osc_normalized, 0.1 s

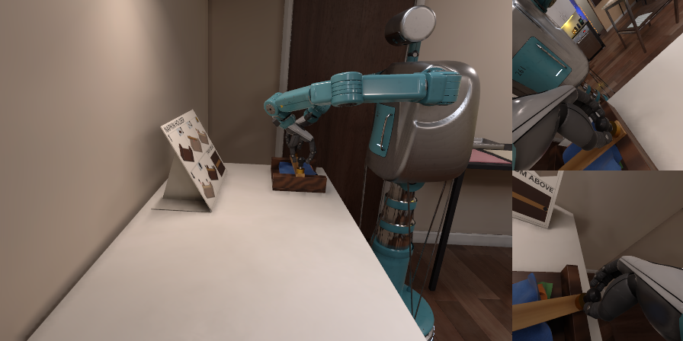R 450 -118 122, 0 -1 -100, 71 -70 1, 31, tips 15 23 124, 25 68 125, 7 70 126. L 447 118 123, 0 1 -100, 100 0 0, 30, tips 15 -23 124, 25 -69 125, 6 -69 125. Base. Camera 602 1277 436, 1 -95 -30, -100 -2 4

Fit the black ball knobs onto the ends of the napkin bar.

[0.000, 0.000, 0.000, 0.000, 0.000, 0.000, 0.30, 0.000, 0.009, 0.000, 0.000, 0.000, 0.000, 0.000, 0.000, 0.000, 0.000, 0.000, 0.000, 0.000, 0.000, 0.000, 0.29, 0.000, -0.009, 0.000, 0.000, 0.000, 0.000, 0.000, 0.000, 0.000, 0.000, 0.000, 0.000]
